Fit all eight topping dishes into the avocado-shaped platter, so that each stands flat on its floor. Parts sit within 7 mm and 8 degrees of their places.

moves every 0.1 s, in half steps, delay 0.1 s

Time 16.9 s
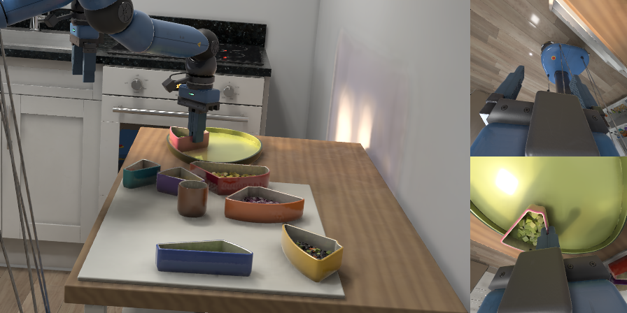C515 R483617709500600500575501434004e436536647 L409588734500600500542500409094e342547695

hold
hold
R498500499
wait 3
R500478500
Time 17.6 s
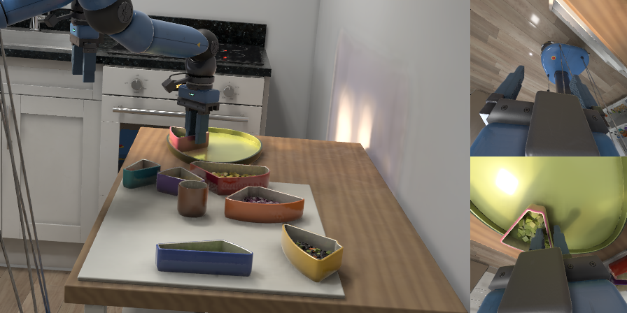C515 R483617709500600500575501434022e436536647 L409588734500600500542500409094e342548695

R502458497
R510448478
R516450453500502500500
R524464430500510500500
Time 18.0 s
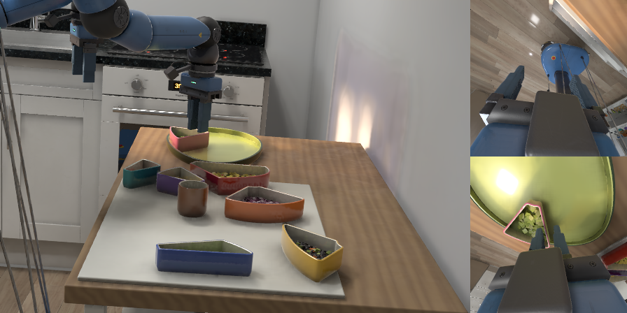C515 R484608705500600501575501433022e435538644 L409588734500600500542500409094e342548695

R531482415500520500500
R534494410499530502500
R533498407497536501500
R533500407498540499500
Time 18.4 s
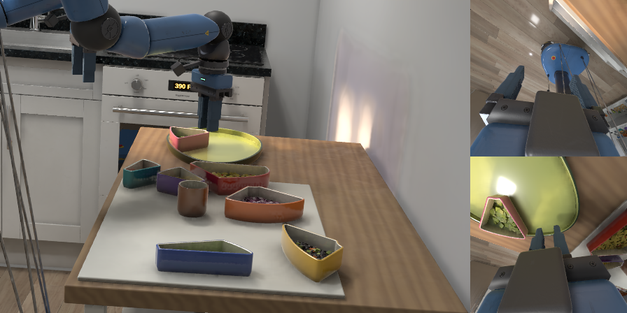C515 R491604687499600501562501421022e433543633 L409588734500600500542500409094e342548695

R532500409498542499500
R532500409500540500500
R534502410500540500500
R530504417497540501500
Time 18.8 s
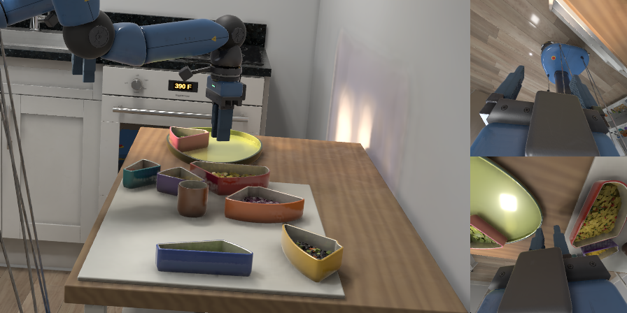C515 R498604666500600501534501406022e431546624 L409588734500600500542500409094e342548695

R526504426497538501500
R522508443498534499500
R516510460498530499500
R507510478500520500500
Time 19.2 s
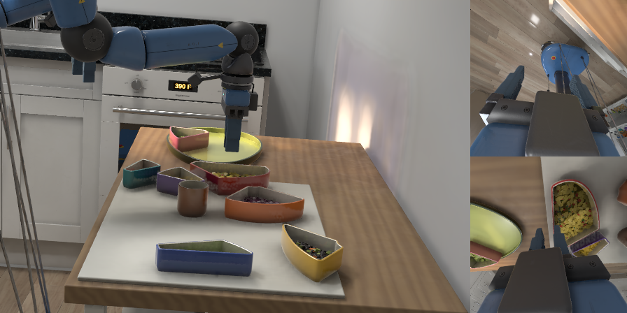C515 R503605653500600500510500400022e431546619 L409588734500600500542500409094e342547695

R502508489500510500500
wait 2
R500500500
hold
R500500500500502500500
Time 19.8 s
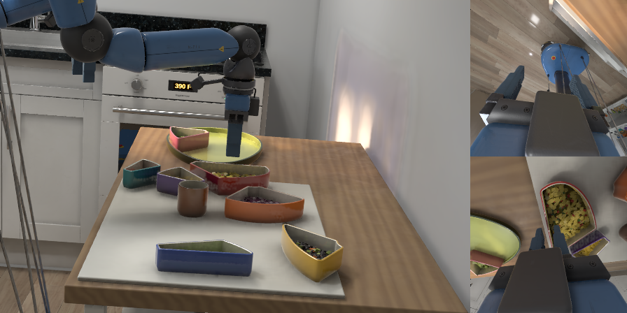C515 R504607649500600500500500400022e431547618 L409588734500600500542500409094e342548695

hold
hold
R502516501
R502532501
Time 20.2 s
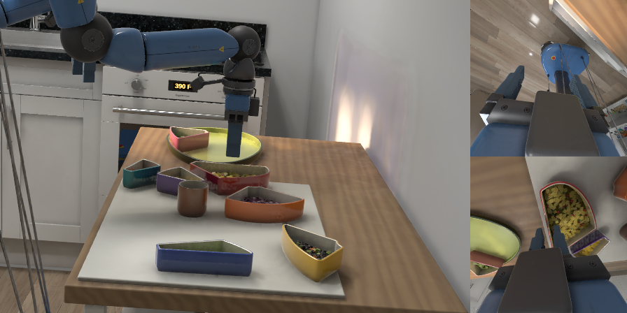C515 R504607649500600500499500400022e431547618 L409588734500600500542500409094e342548695

R500538500
R500536500500500500491
R500524500
R500512500
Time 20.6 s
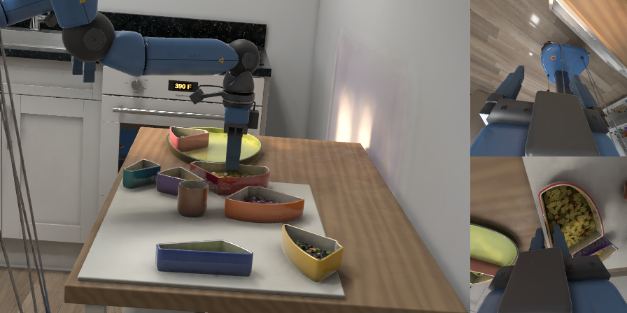C515 R505615650499600500499500400022e432546619 L409588734500600500542500409094e342548695

hold
hold
R500500500500500500487
hold
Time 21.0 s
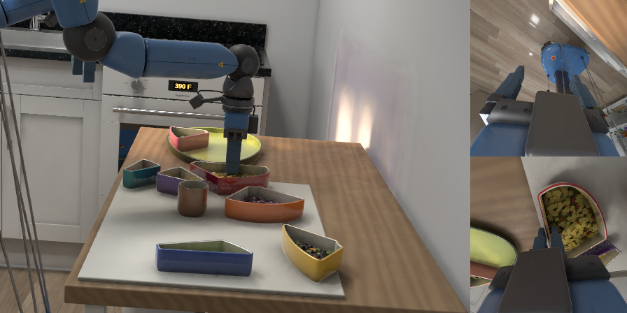C515 R505617650500600500499500400013e432546619 L409588734500600500542500409094e342548695

hold
hold
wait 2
R501484498
R501468498
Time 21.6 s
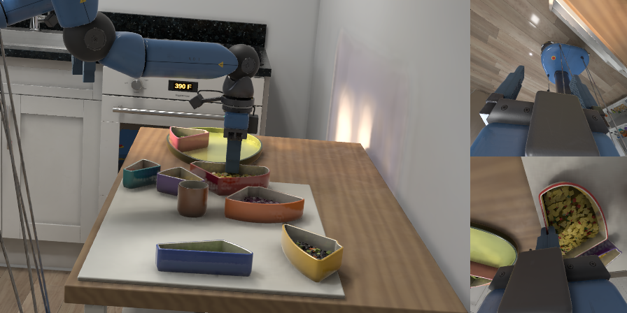C515 R504616650499600500499500400003e432546619 L409588734500600500542500409094e342547695

R500448500
R500438500
R500450500
R498472499
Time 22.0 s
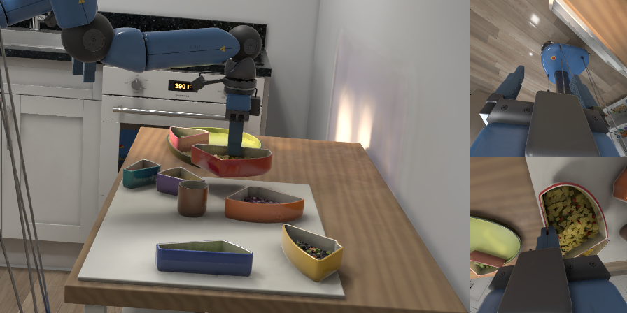C515 R505606649500600500499500400003e431546618 L409588734500600500542500409094e342548695

hold
R500496500
hold
hold
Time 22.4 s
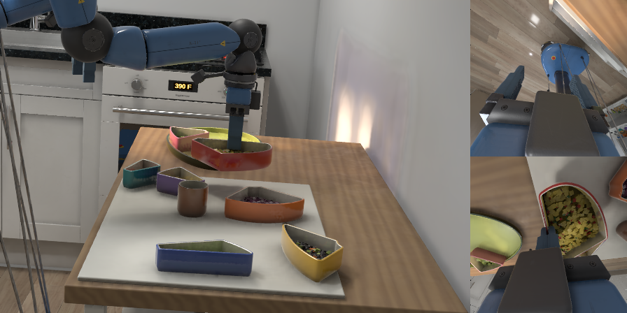C515 R505604649499600500499500400003e431546618 L409588734500600500542500409094e342548695

R497498519498514499500
R496498540498532499500
R496496559498546499500
R494496572500558500500
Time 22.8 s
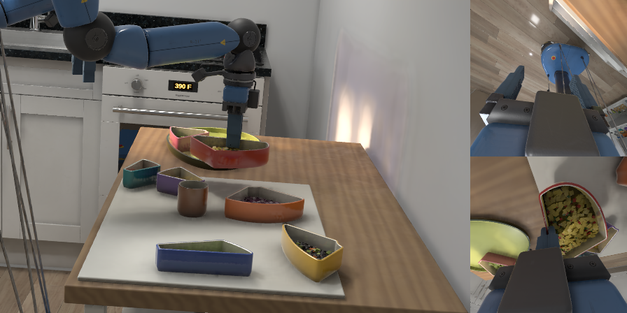C515 R504604655500600500482500402003e432546620 L409588733500600500542500409094e342548695

R493498581500564500500
R493498586500564500500
R492498587500564500500
R492498587500564500500
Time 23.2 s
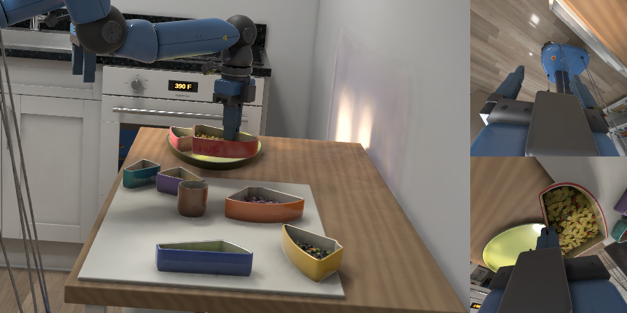C515 R503604673500600500439500421003e436543627 L409588734500600500542500409094e342548695

R493498581500564500500
R494498572500562500500
R495500556499556502500
R497500538500546500500
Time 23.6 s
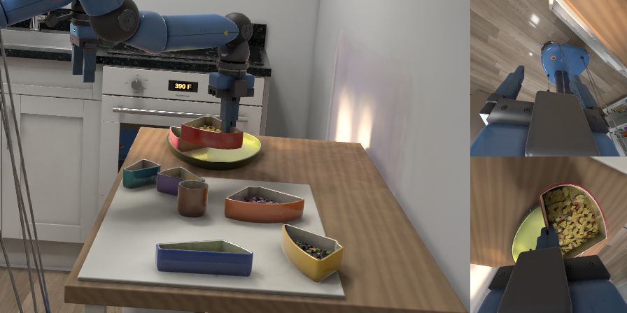C515 R501604691500600500409500458003e441539637 L409588734500600500542500409094e342548695

R498500522500532500500
R498500511502518501500
R500498504
R499498502499502502500
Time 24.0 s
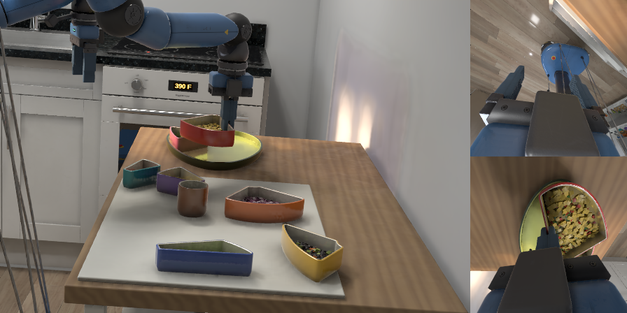C515 R501605695500600500402500478003e443536641 L409588734500600500542500409094e342548695

hold
hold
hold
R498512499
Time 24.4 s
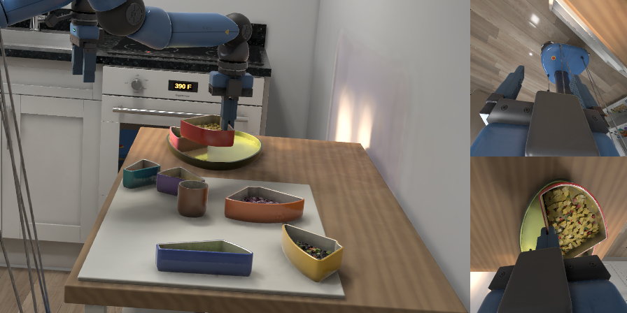C515 R501605696500600500402500479003e443536642 L409588734500600500542500409094e342548695

R497526498
R497530501502500501500
R498526503
R499522502
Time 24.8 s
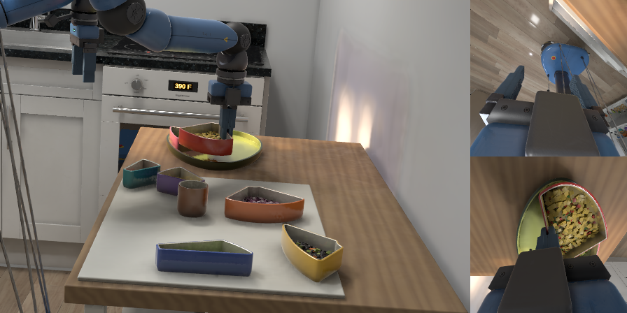C515 R501611696499600500402499479003e443535642 L409588734500600500542500409094e342548695

R499518502
R499516502
R498514499
R498508499
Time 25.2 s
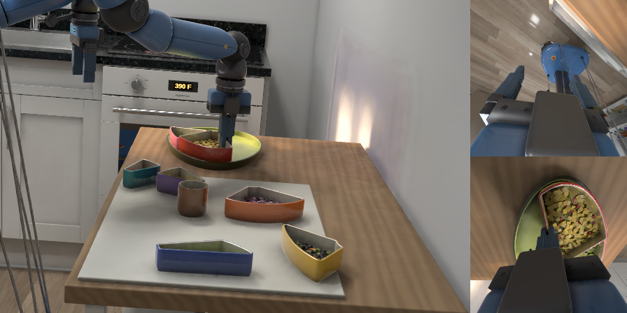C515 R501616696500600500402500479003e445534643 L409588734500600500542500409094e342548695

R500504500
R500500500
hold
hold
R498500499500500500519
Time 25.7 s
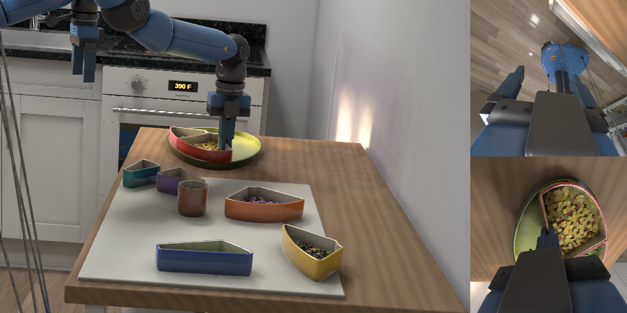C515 R501617696500600500402500479003e445534644 L409588734500600500542500409094e342547695

hold
hold
hold
hold
hold
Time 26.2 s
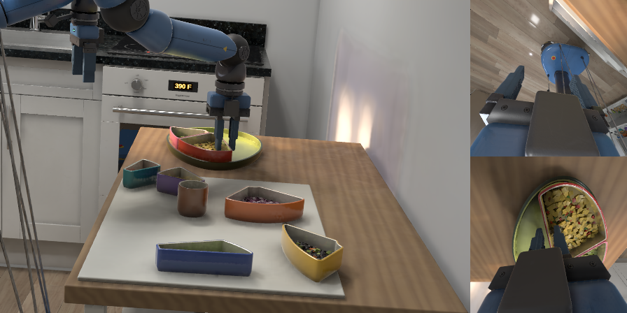C515 R500617696500600500402500479022e445534644 L409588734500600500542500409094e342547695

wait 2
R500478500
R500454496
R500444474
R501448446
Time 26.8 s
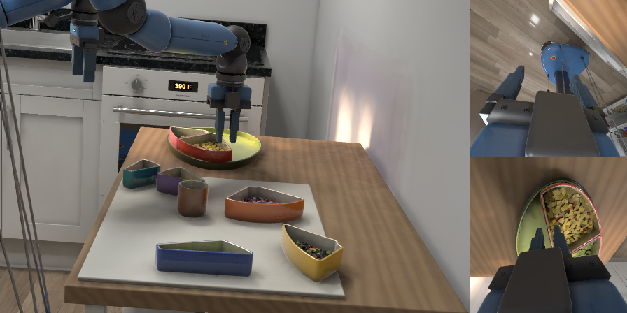C515 R501611695500600501402500479022e443535642 L409588734500600500542500409094e342547695

R501464420500498500500
R503480402500494500500
R503492395499490502500
R501500394497488501500
